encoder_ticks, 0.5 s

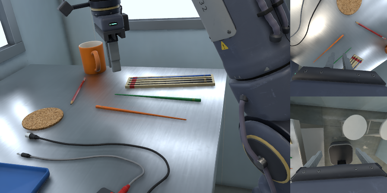R joints -38 35 -4 81 -15 77 40, 445 12 129, 0 0 -100, 0 -100 0, 110. L joints 36 10 -2 84 -16 74 -97, 353 518 114, 0 0 -100, 89 46 0, 25. Torso joints 371. Camera -253 332 340, 87 17 -45, 15 -98 -9
1611,2445,2006,2965,1882,2923,2501,110,2454,2157,2025,3009,1867,2891,942,25,371

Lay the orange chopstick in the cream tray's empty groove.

1612,2445,2006,2965,1882,2923,2501,110,2554,2209,2037,3046,1878,2776,425,24,371
